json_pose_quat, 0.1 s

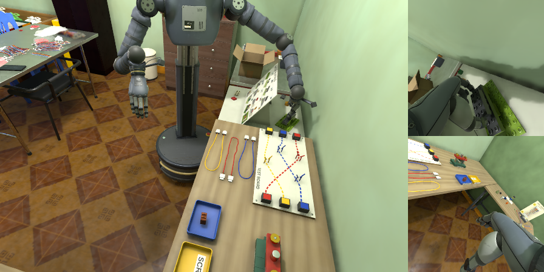R 497 -269 261, 0 0 -100, 100 0 0, 96, tips 15 -12 123, 21 106 124, 4 106 125, -13 107 122, -28 104 102. L 368 581 79, -11 -8 -99, 62 -78 -1, 39, tips 15 -10 124, 15 -83 125, 6 -44 63, -10 -42 56, -22 -42 51. Base. Camera 1345 -195 845, -72 18 -67, 18 98 7
{"right": {"position": [0.497, -0.269, 0.261], "rotation": [0.000, 0.707, 0.707, 0.000], "gripper": 0.096, "thumb": [0.015, -0.012, 0.123], "index": [0.021, 0.106, 0.124], "middle": [0.004, 0.106, 0.125], "ring": [-0.013, 0.107, 0.122], "little": [-0.028, 0.104, 0.102]}, "left": {"position": [0.368, 0.581, 0.079], "rotation": [0.019, 0.942, 0.329, -0.067], "gripper": 0.039, "thumb": [0.015, -0.010, 0.124], "index": [0.015, -0.083, 0.125], "middle": [0.006, -0.044, 0.063], "ring": [-0.010, -0.042, 0.056], "little": [-0.022, -0.042, 0.051]}, "base": [0.000, 0.000, 0.000]}

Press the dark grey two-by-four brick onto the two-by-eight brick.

{"left": {"position": [0.367, 0.581, 0.073], "rotation": [0.018, 0.942, 0.329, -0.065], "gripper": 0.024, "thumb": [0.015, -0.026, 0.123], "index": [0.016, -0.068, 0.124], "middle": [0.006, -0.044, 0.064], "little": [-0.022, -0.042, 0.050]}}
